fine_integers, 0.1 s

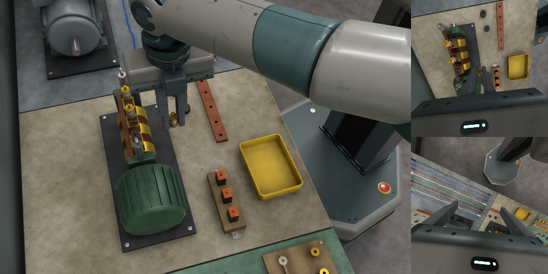R 322 -300 399, 0 0 -100, 0 100 0, 128. L 635 3 166, 1 0 -100, -96 27 -1, 16. Camera 809 380 763, -29 -45 -85, -85 52 2
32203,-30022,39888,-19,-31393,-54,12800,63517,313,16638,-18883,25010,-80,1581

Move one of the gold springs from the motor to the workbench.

32228,-30040,39873,-22,-31402,-29,12800,59939,1330,11348,-18932,25080,1,32
